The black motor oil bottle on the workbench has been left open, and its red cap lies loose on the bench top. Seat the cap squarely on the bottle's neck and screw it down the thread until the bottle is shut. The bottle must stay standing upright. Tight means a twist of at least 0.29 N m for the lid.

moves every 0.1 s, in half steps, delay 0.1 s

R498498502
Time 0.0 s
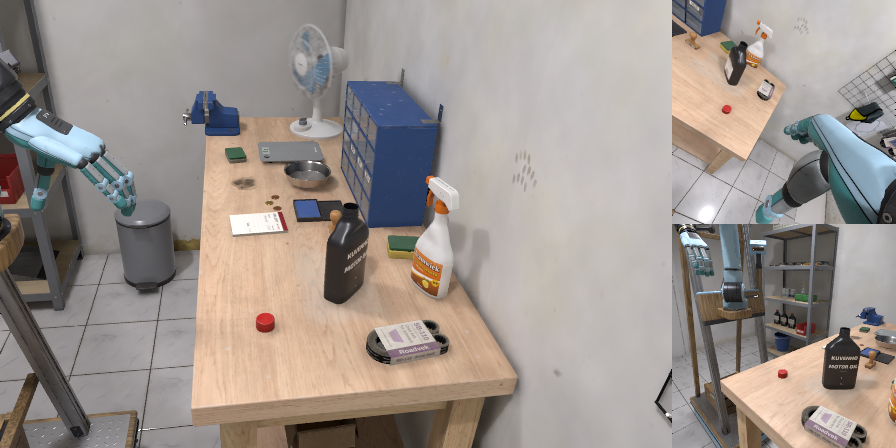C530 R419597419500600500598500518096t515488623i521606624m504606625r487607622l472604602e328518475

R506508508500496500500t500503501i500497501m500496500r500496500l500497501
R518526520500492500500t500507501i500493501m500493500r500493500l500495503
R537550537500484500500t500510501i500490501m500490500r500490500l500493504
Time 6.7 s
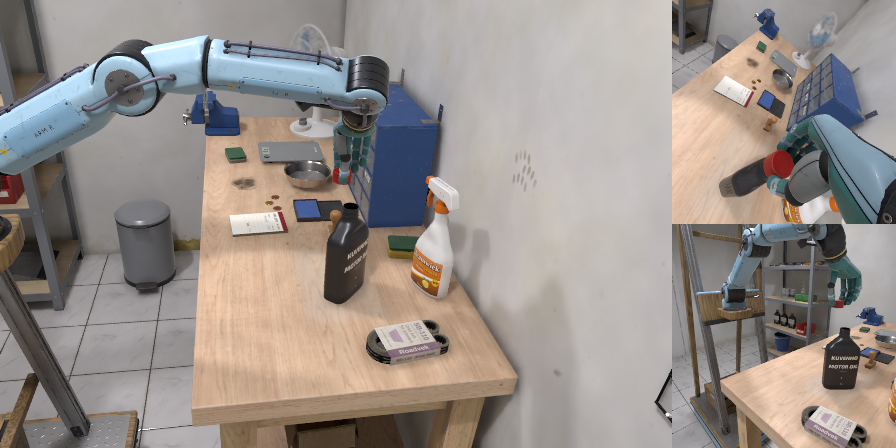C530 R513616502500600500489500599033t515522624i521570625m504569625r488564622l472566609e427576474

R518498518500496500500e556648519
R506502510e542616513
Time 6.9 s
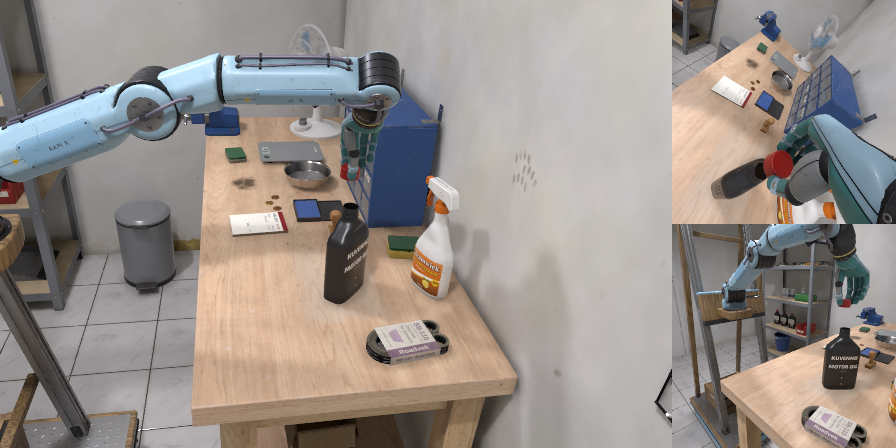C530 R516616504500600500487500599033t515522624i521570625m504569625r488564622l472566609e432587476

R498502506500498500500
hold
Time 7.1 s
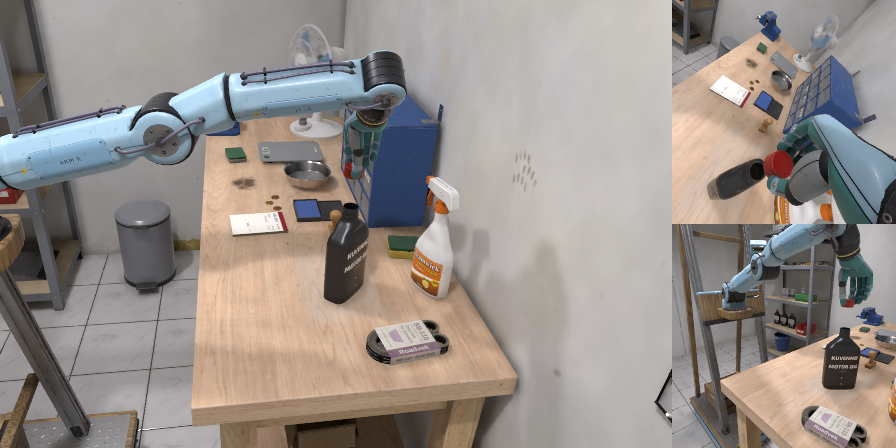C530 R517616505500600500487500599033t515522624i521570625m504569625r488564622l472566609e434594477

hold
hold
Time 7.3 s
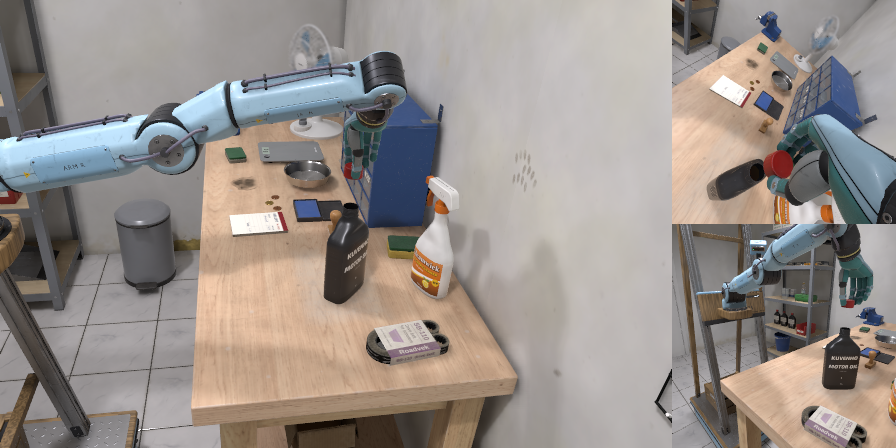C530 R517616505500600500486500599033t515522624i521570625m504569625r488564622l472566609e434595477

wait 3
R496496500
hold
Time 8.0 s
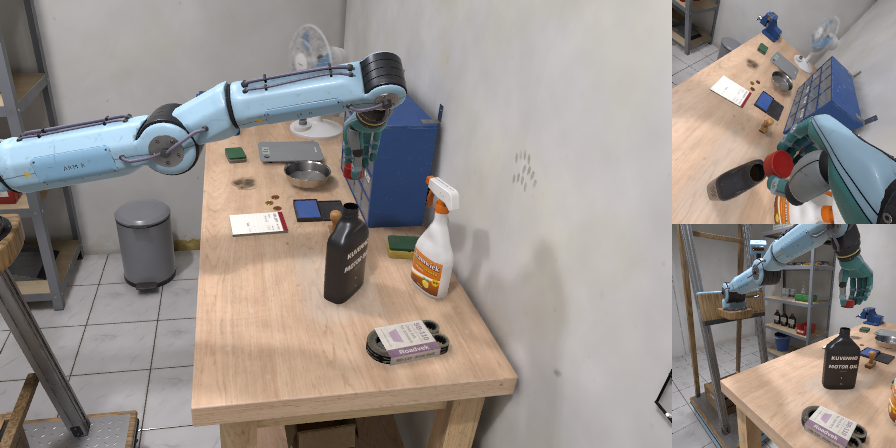C530 R516616505500600500486500599033t515522624i521570625m504569625r488564622l472566609e435595477

hold
hold
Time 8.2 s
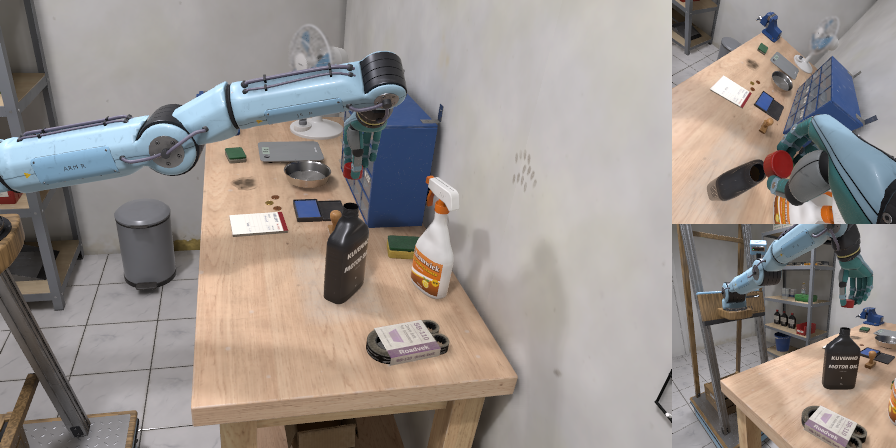C530 R516616505500600500486500599033t515522624i521570625m504569625r488564622l472566609e435596477

hold
R498512502500494498500
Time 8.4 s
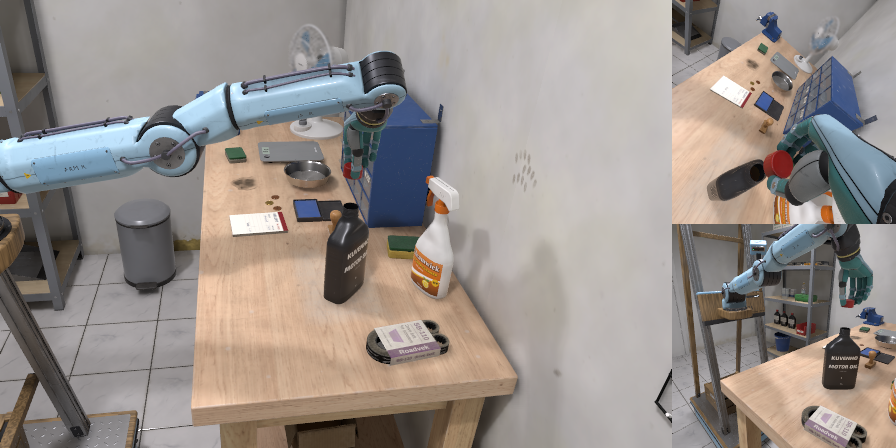C530 R516616505500600500486500599033t515522624i521570625m504569625r488564622l472566609e435596477

R498526502502488498500e494472500
R500548504502486498500e488452498
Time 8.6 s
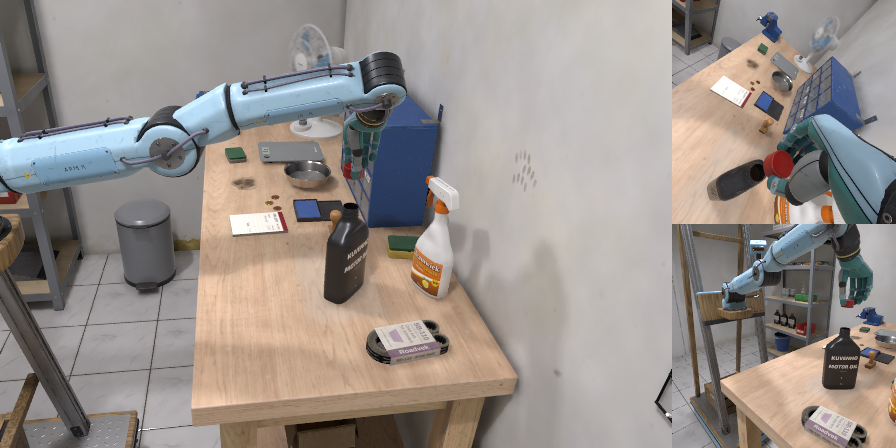C530 R516617505500600500485500599033t515522624i521570625m504569625r488564622l472566609e435596477

R500560504502488500500
R498568504
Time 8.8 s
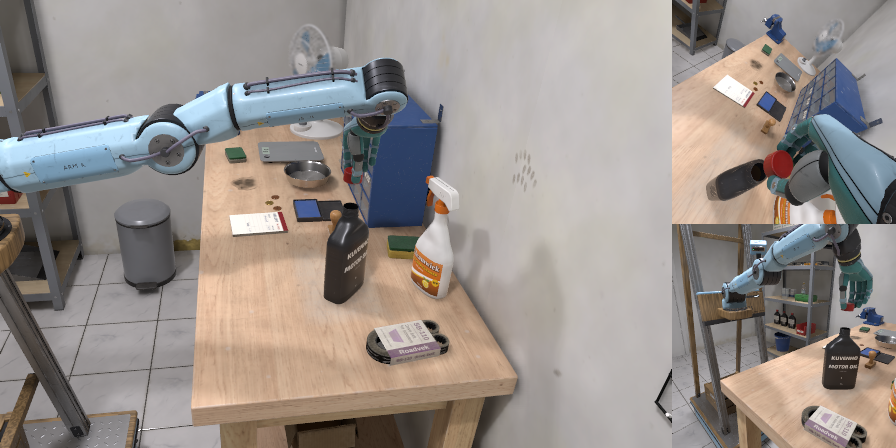C530 R517622505500600501480499598033t515522624i521570625m504569625r488564622l472566609e433591477

R500568504
R498552502
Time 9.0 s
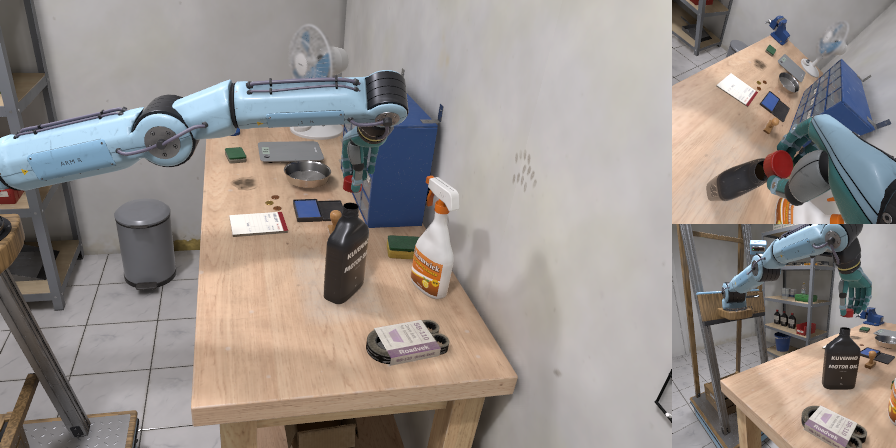C530 R517628506500600501479499598033t515522624i521570625m504569625r488564622l472566609e433589476

R498538500
hold
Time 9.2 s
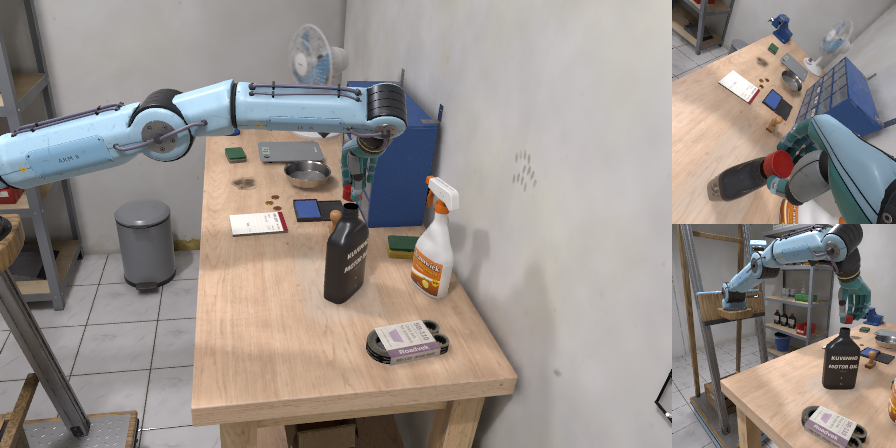C530 R517632506500600501479499598033t515522624i521570625m504569625r488564622l472566609e432588476

hold
hold
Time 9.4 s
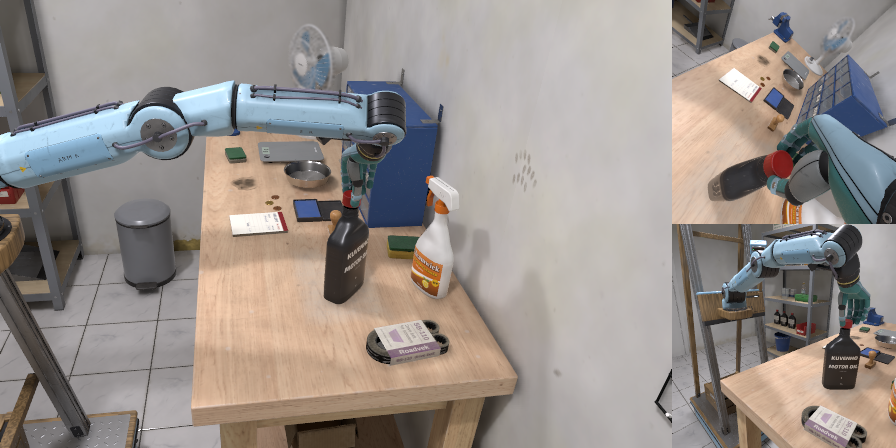C530 R517633506500600501479499598033t515522624i521570625m504569625r488564622l472566609e432587476

hold
hold
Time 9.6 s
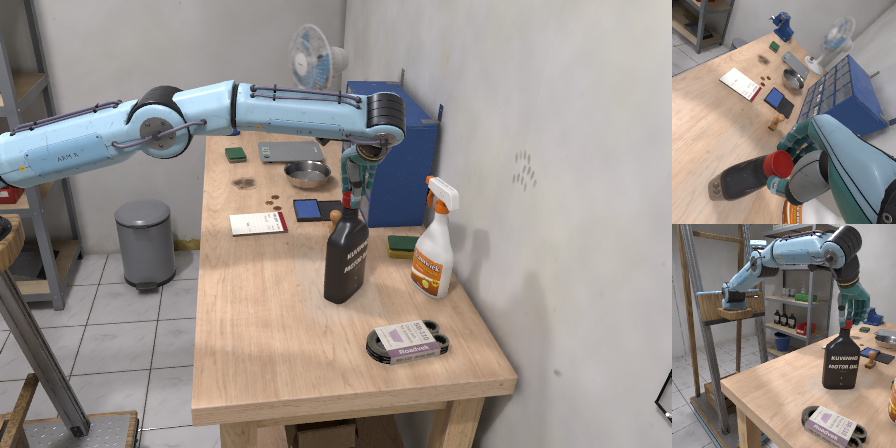C530 R517633506500600501479499598033t515522624i521570625m504569625r488564622l472566609e432587476

R498498502
hold
R498502502
R498506500
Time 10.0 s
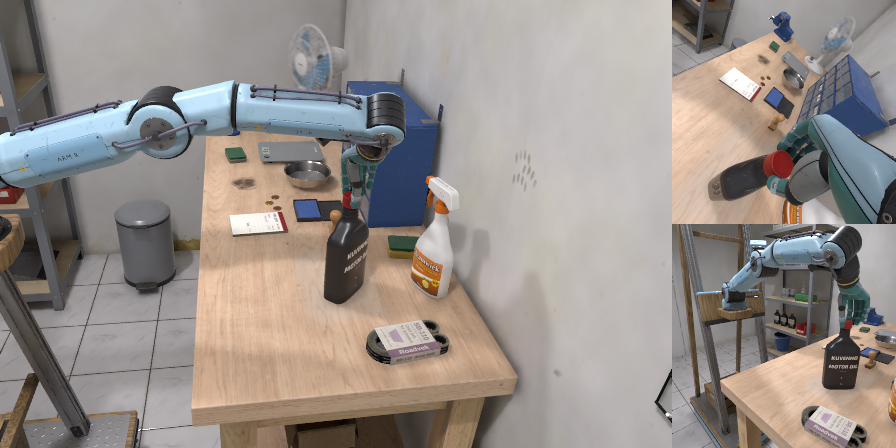C530 R517633506500600501479499598033t515522624i521570625m504569625r488564622l472566609e432587476

R498510500
R498512500
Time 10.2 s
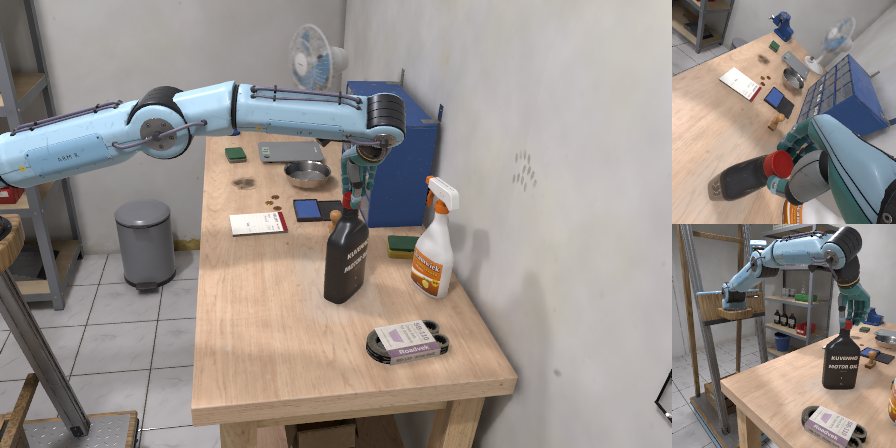C530 R517634506500600501479499598033t515522624i521570625m504569625r488564622l472566609e432587476

R498512500
R496512500
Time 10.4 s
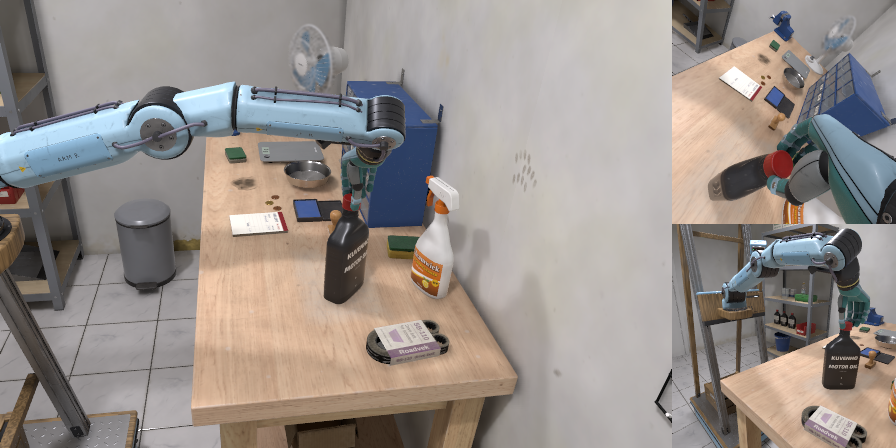C530 R517635506500600501479499598033t515522624i521570625m504569625r488564622l472566609e432587476

R496514500
R498514502
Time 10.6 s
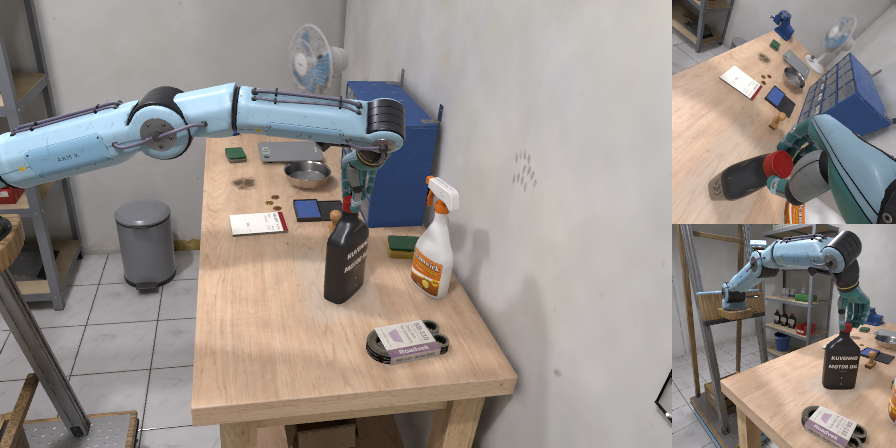C530 R517637506500600501479499598033t515522624i521570625m504569625r488564622l472566609e432587476

R498514502
R498514502
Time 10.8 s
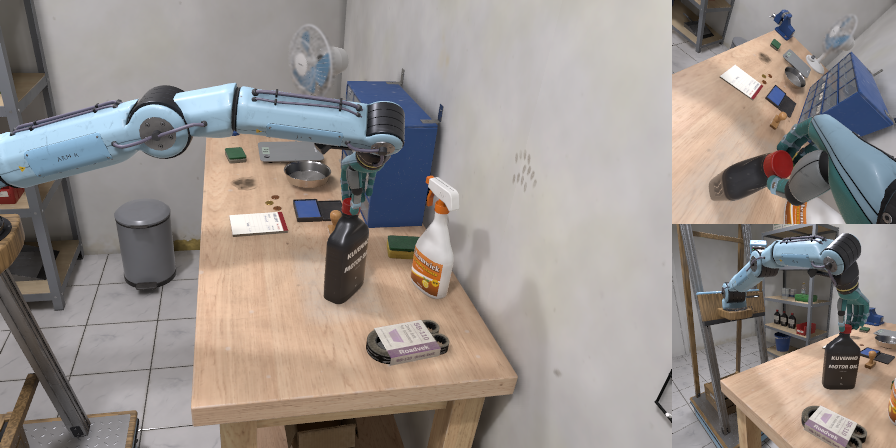C530 R517637506500600501479499598033t515522624i521570625m504569625r488564622l472566609e432587476

R498512500
R498496500
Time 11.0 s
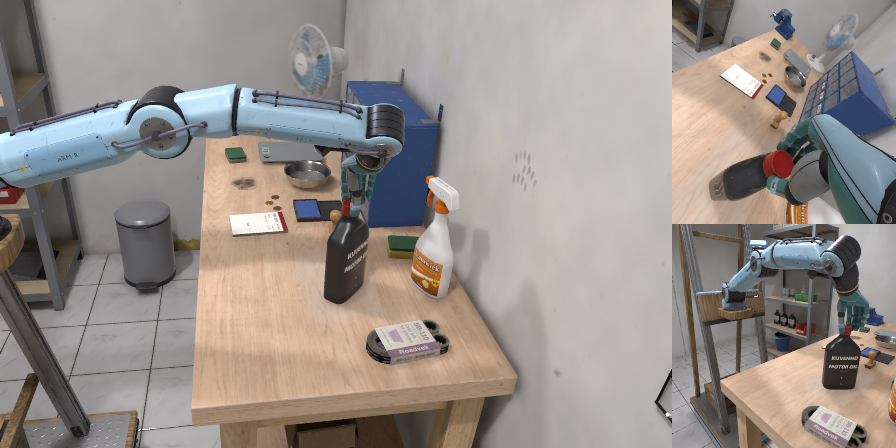C530 R517638506500600501479499598033t515522624i521570625m504569625r488564622l472566609e432587476

hold
hold
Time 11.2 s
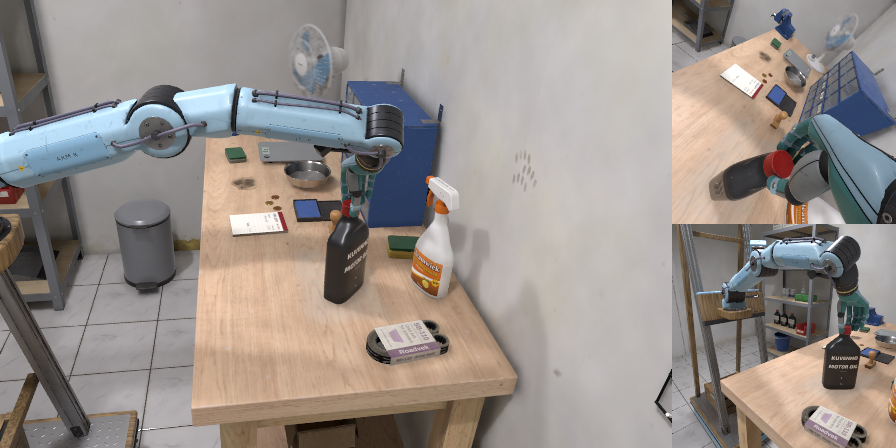C530 R517638506500600501479499598033t515522624i521570625m504569625r488564622l472566609e432587476

hold
hold
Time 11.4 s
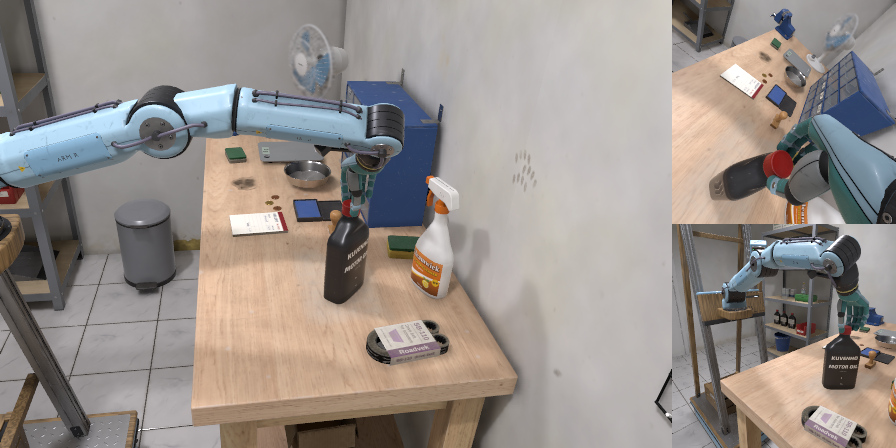C530 R517638506500600501479499598033t515522624i521570625m504569625r488564622l472566609e432587476

hold
R498500502500514500500t501519495i500489498m500494498
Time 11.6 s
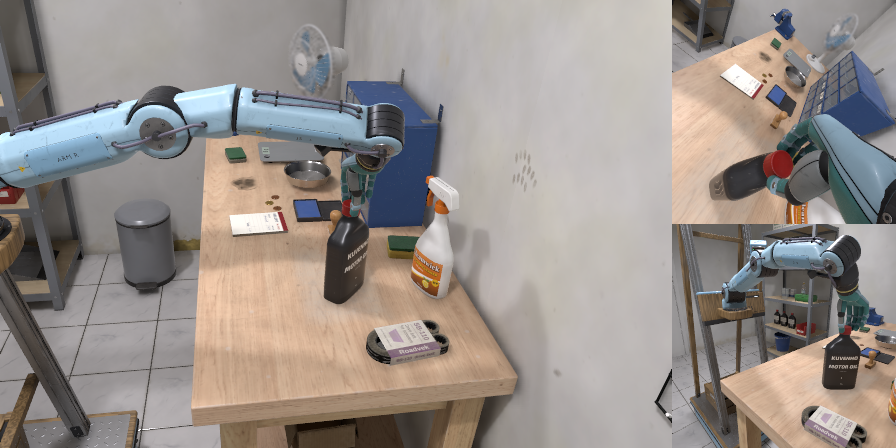C530 R517638506500600501479499598033t515522624i521570625m504569625r488564622l472566609e432587476

R498502502500532500500t502521495m500493498
R498504502500558500500t502522494i500487497m500492497r500499500l500499500
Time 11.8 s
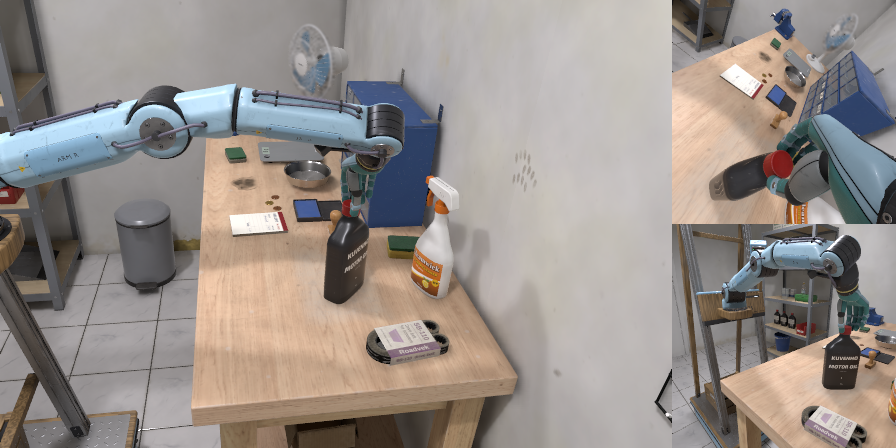C530 R517638506500600501484499599032t515522624i522570625m504569625r488564622l472566609e431584476

R498504502500582498500i499487497
R498504502500606498500
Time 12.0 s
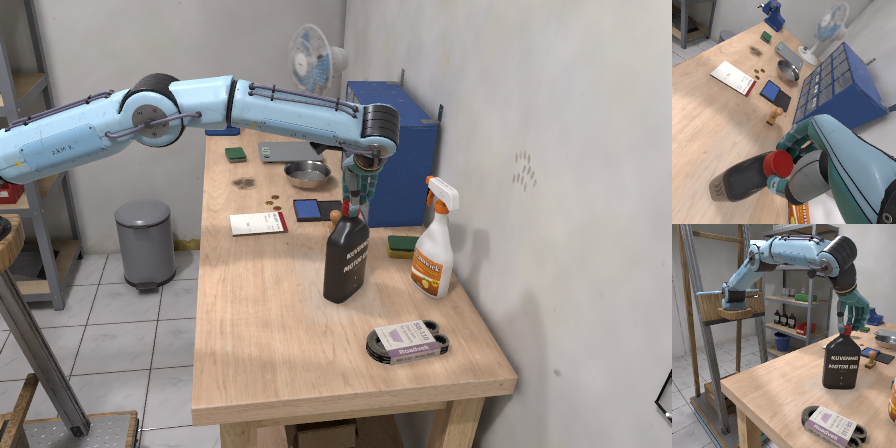C530 R517638506500600501503499600032t515523624i522570625m504568625r488563622l472565609e426574475

R498504502500624500500
R496506502500634500500e409380558
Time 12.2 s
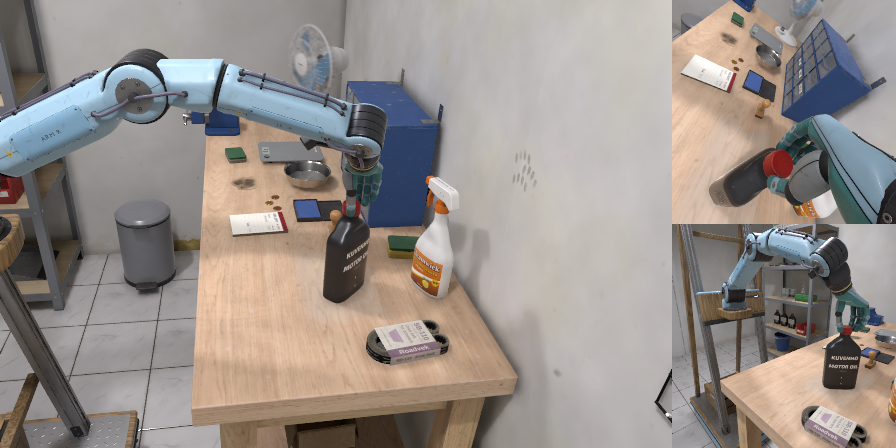C530 R517638506500600501525499597032t515522624i522570625m504568625r488563622l472565609e420564476

R498506500500640500500
R498506498500638498500
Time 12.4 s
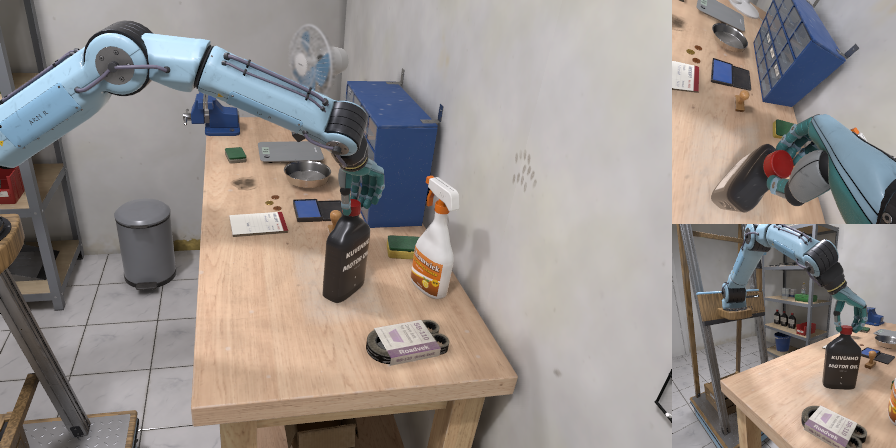C530 R517638507499600500565500576032t515522624i522569625m504568624r488563622l472565609e413555482

R498506498500636498500
R500508498498630498500
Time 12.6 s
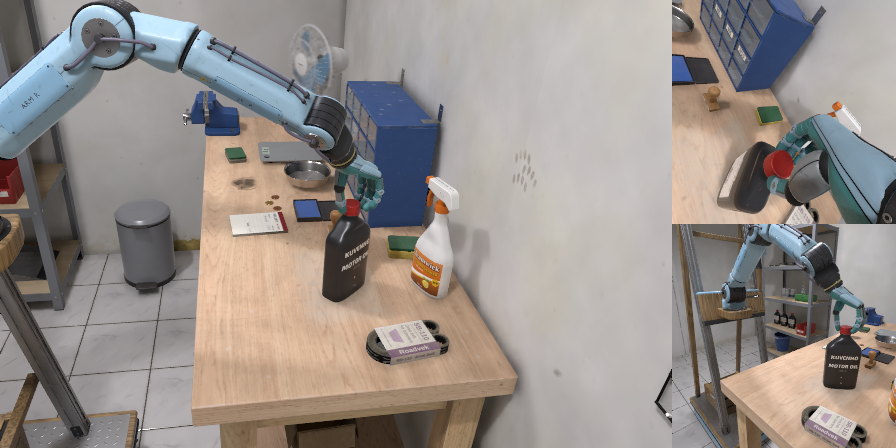C530 R517638507499600501584500555032t515522624i522569625m504568624r488563622l472565609e407550491

R500508498498628498500
R502506498498626498500e464572717
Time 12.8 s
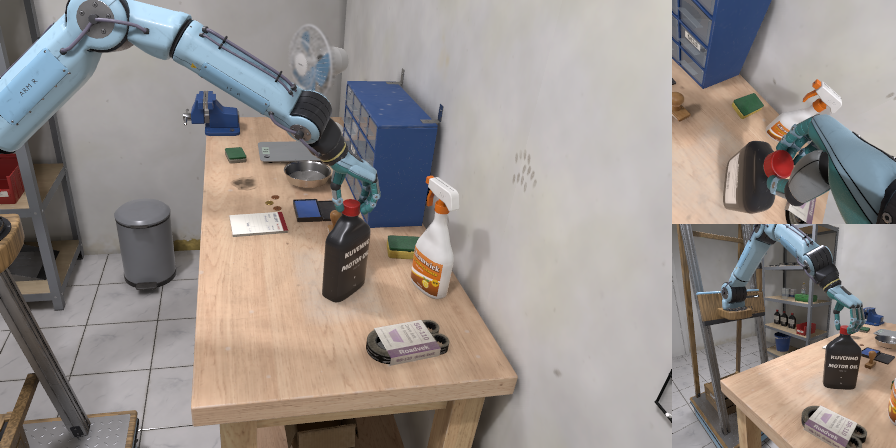C530 R517639506499600501597501523031t515522624i522569625m504568624r488563622l472565609e403550504

R500506498498628498500m500494499r500499500
R500504502498630498500
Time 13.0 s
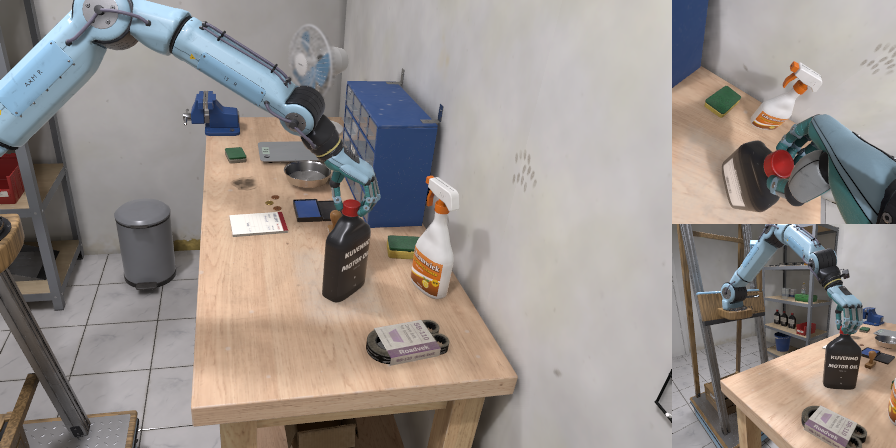C530 R518639506499600502599501489031t516522624i522570625m504568624r488563622l472565609e401557520

R500504504496634500500
R500504504496638500500
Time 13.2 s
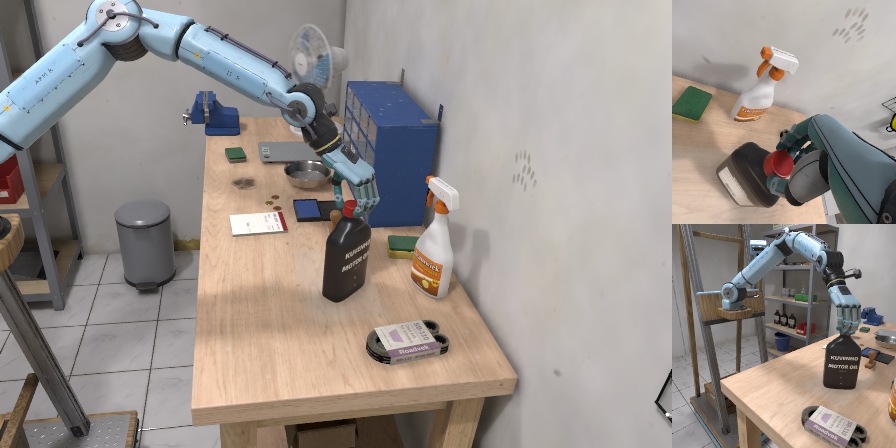C530 R518639505500600502586502448032t516523624i522570625m504568625r488562622l472565609e401568534

R498506504496642500500
R498506502496640500500
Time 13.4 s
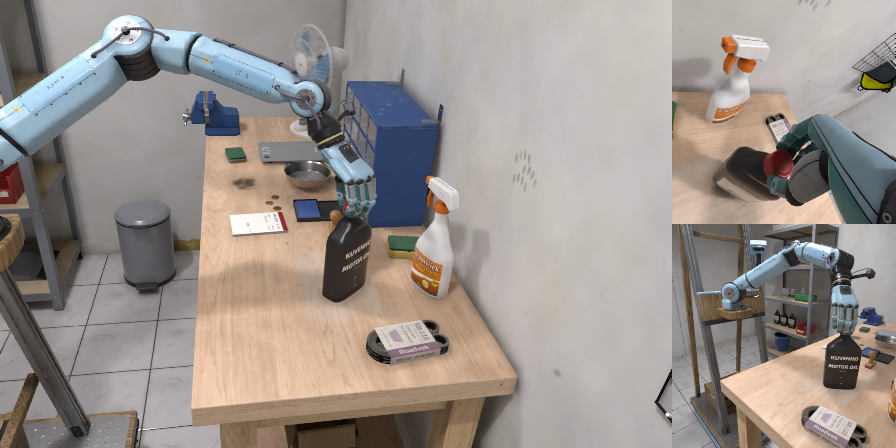C530 R518638506500600502561502421032t515523624i522570626m504569625r488562622l472565609e405581540

R496506502496630500500
R496508500498612502500
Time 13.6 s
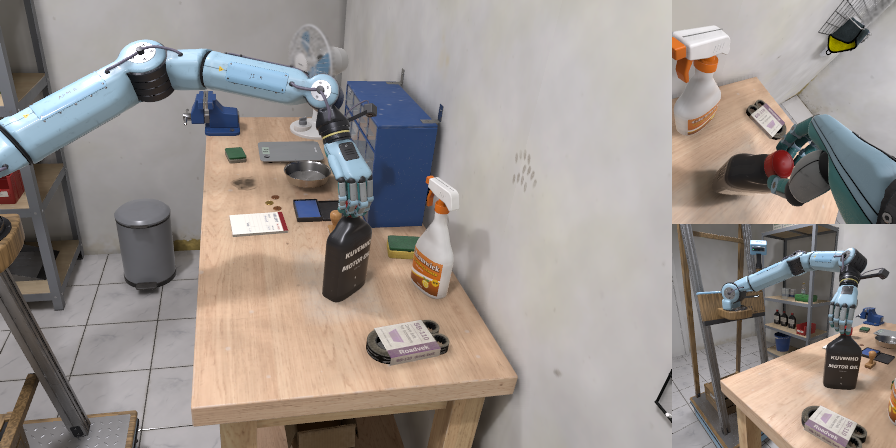C530 R519638506501600502528501404032t514523624i521570626m504569625r488562622l472565609e412590537

R494508500498588502500
R494508500500564502500
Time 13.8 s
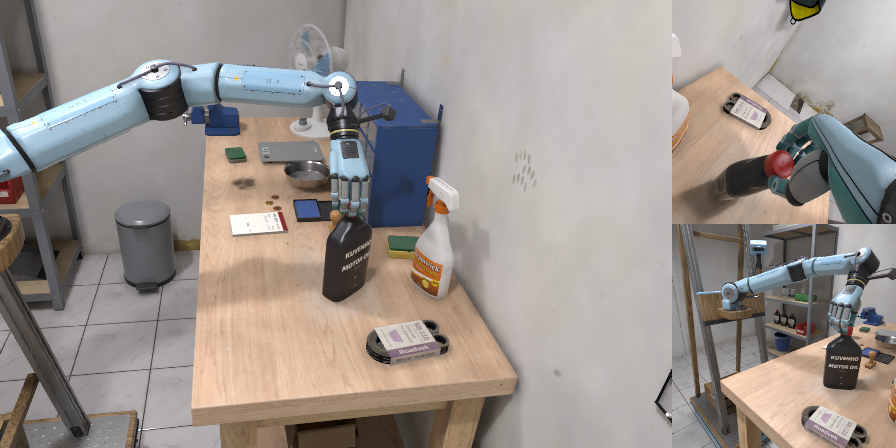C530 R518639506502600501502501400032t514523624i521570626m504569625r488562622l472565609e419596530

R494508500500538502500
R496506500
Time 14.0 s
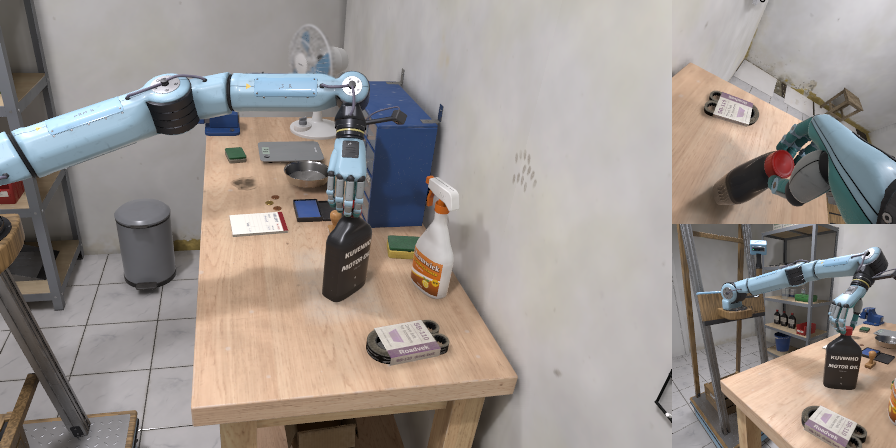C530 R518639506502600500488500401032t514523624i521570626m504569625r488562622l472565609e423599524

hold
Rt505521495m501492498
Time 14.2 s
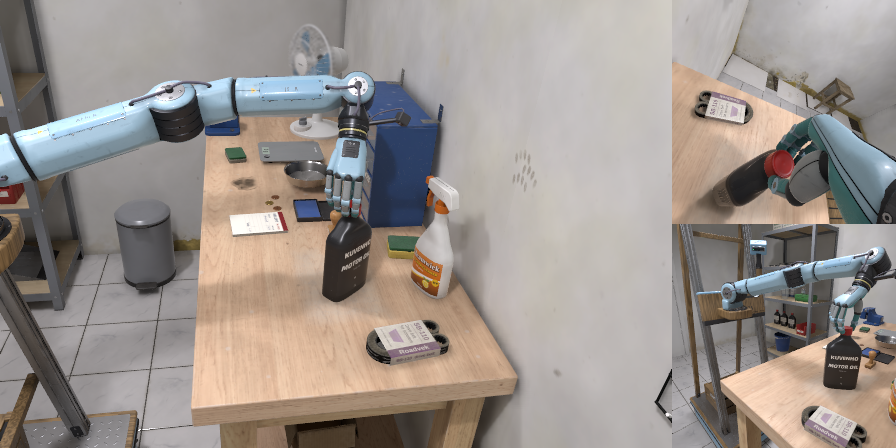C530 R518639506501600500486500401032t514523624i521570626m504569625r488562622l472565609e425599522

hold
hold
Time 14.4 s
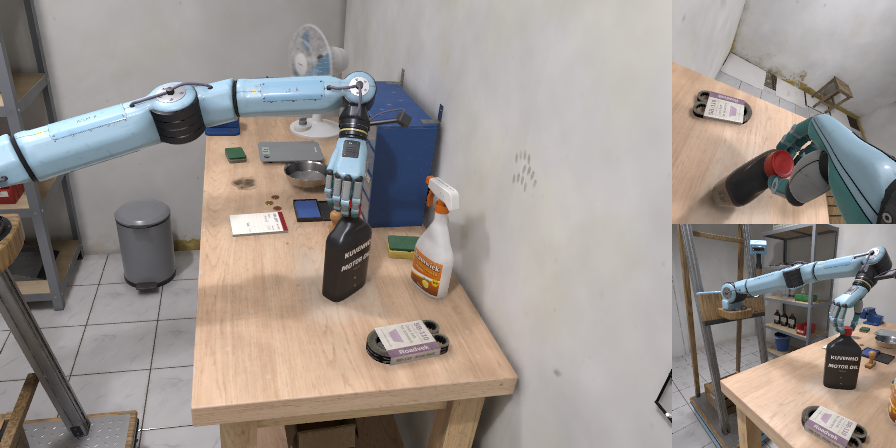C530 R518639506501600500485500401032t515523624i521570626m504568625r488562622l472565609e425599521

R498502500t502513497i499492498m500496499
R498498502500498502500t499502500i500499500m500499500
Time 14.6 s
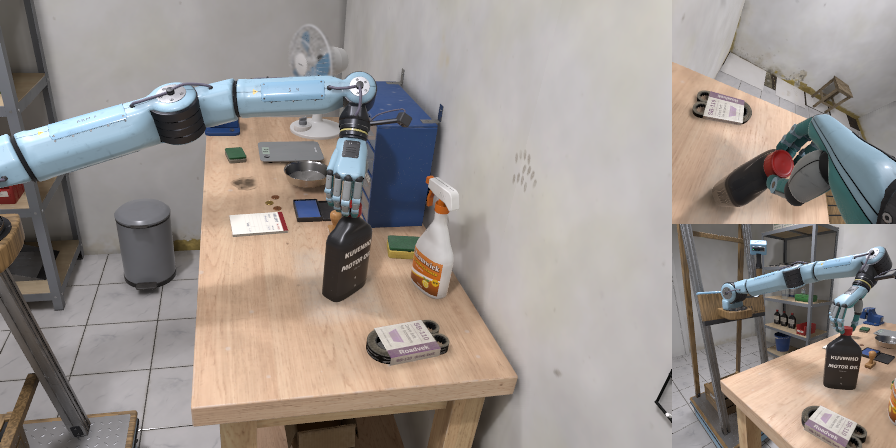C530 R518639506501600500485501401032t516522624i521570626m504568625r488562622l472565609e425599521

R498496502500484502500t499500500i500501500m500501500r500501500l500501500
R498496502500466502500t499500500e457482561
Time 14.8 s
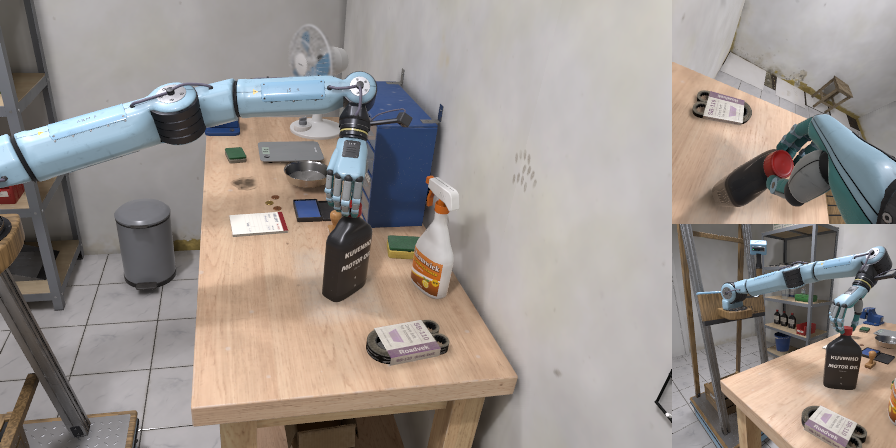C530 R518638506501600500486501401034t515521624i521570626m504569625r488562622l472565609e425599522

R496494502500436500500t499500500i500501500m500502500r500502500l500502500
R496492500498412498500i500501500r500502500l500502500
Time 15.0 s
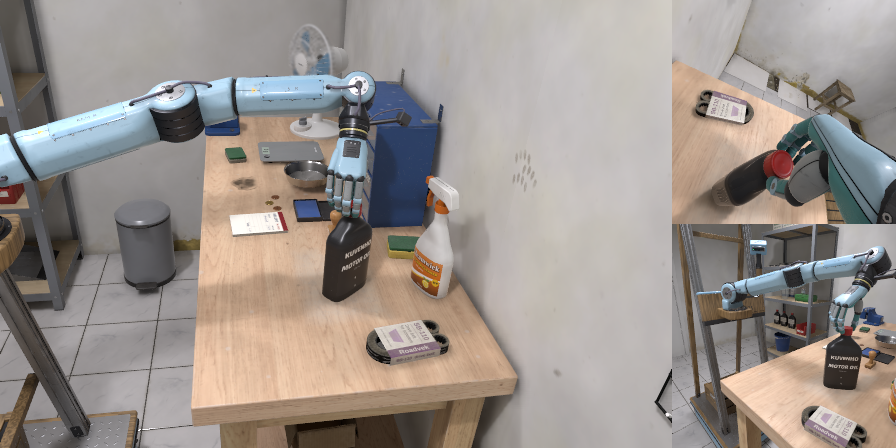C530 R518638506500600501495501400035t515521624i521572626m504570625r488563622l472566609e420597528

R494490500498394498500t500496500i500504500m500504500r500504500l500505500
R494492500498386498500t500496500i500505500m500506500r500508500l500508500e403410570
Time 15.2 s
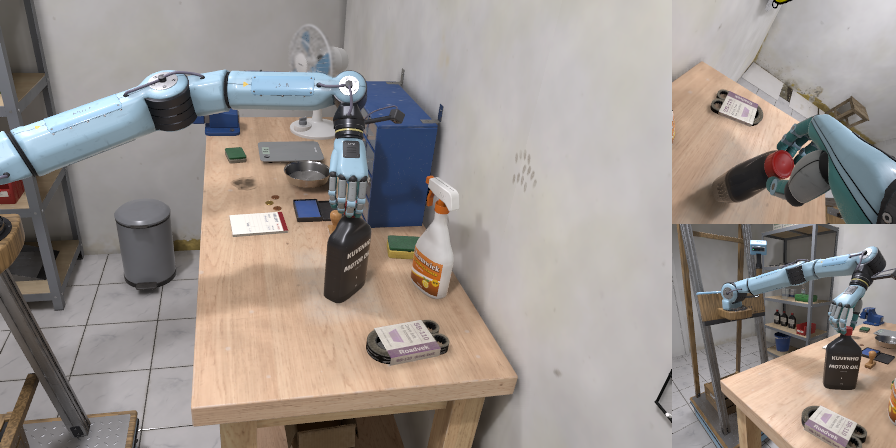C530 R519638506500600501519501402037t515520624i521572626m504572625r488564622l472567609e413591537

R494494500498384498500r500510500l500510500
R494494500496386498500t500499500i500501500m500503500r500509500l500508500
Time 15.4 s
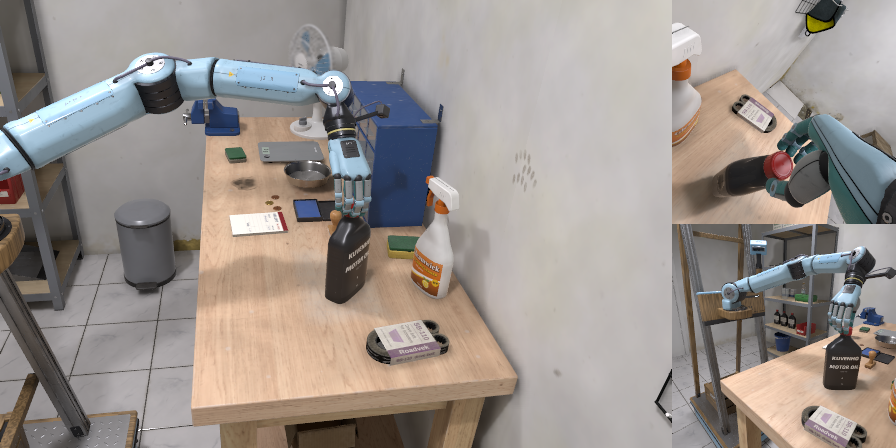C530 R518638506500600502548502412044t515517624i521576626m504575625r488569622l472572610e406584540

R494492500496402496500
R494492500498422496500m500499500
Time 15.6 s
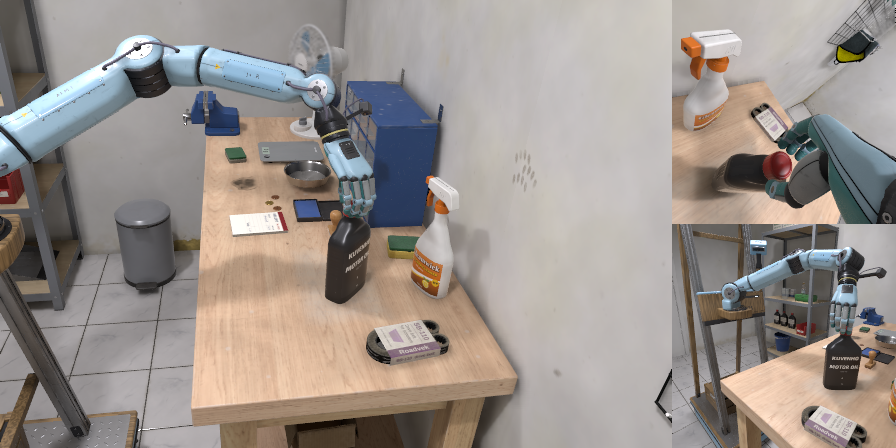C530 R518638505499600501572501431045t515517624i521577626m504577625r488575622l472578610e402574539

R496494500508446494500r500501500
R496494498520462492500
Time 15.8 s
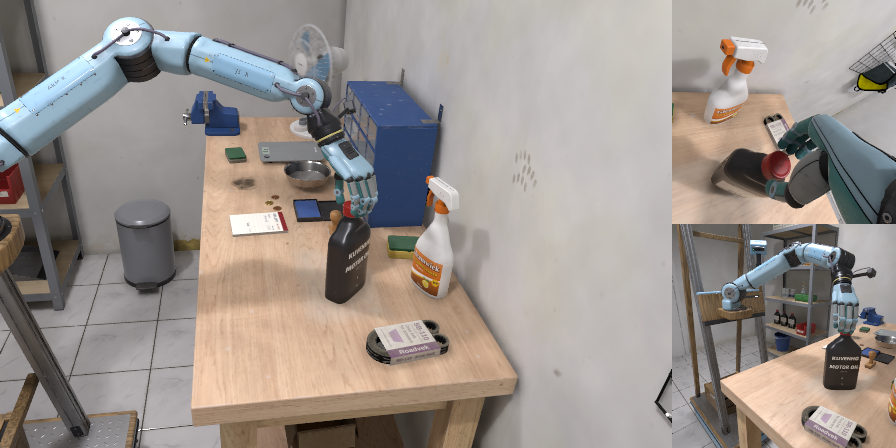C530 R518637506500600501585500447045t515517624i521576626m504577625r488576622l472579609e400568535

R496492496530474491500
R496490496534480491500
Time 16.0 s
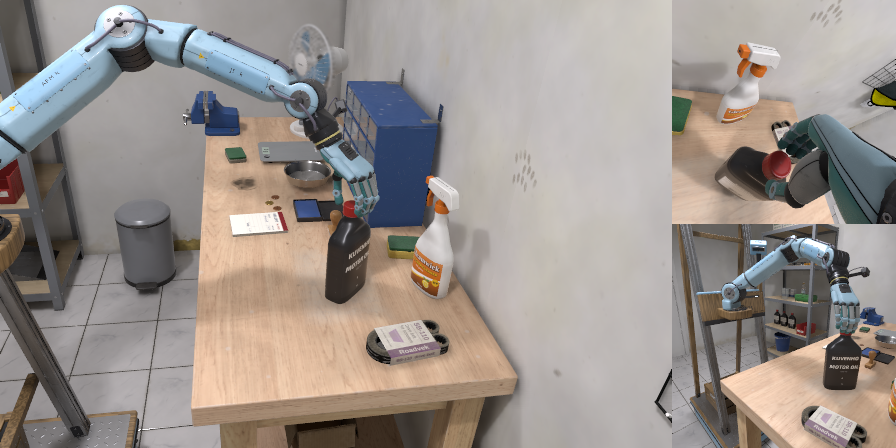C530 R518637506501600506590502456045t515517624i521576626m504576625r488577622l472579609e400561528

R496490494534482491500
R496490494534482491500
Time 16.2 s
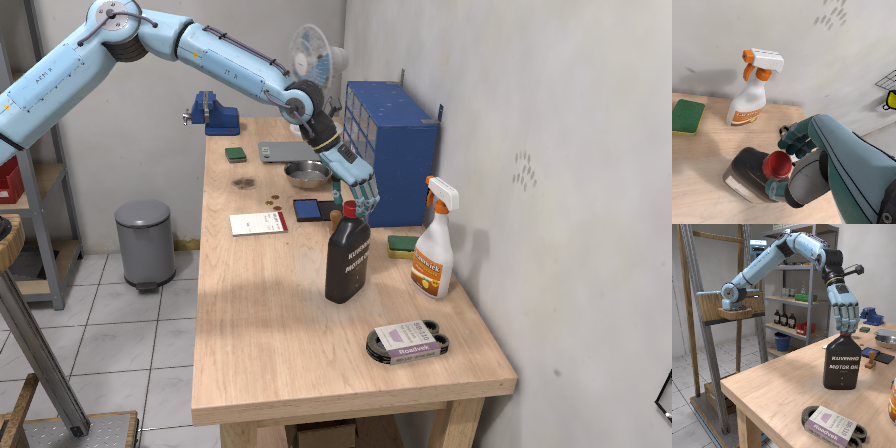C530 R518637506503599515592503461045t515517624i521576626m504576625r488577622l472579609e400556521

R496492494530484491500
R496492496526488492500
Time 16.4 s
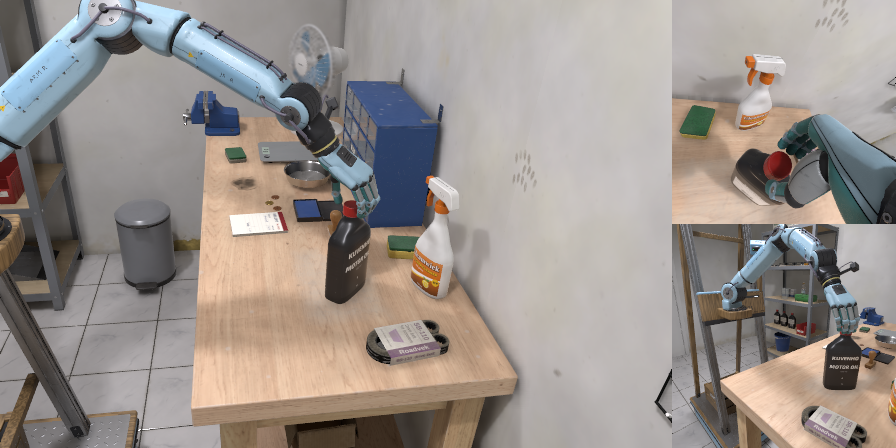C530 R518637506504597524594504466045t515517624i521576626m504576625r488577622l472579609e400552513

R496494498518492494500
hold
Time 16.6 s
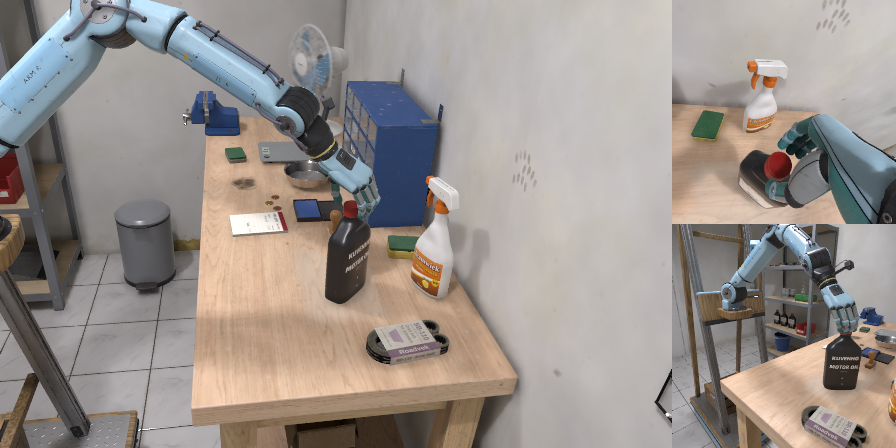C530 R518636506506595532595505470045t515517624i521576626m504576625r488577622l472579609e400549508

hold
hold
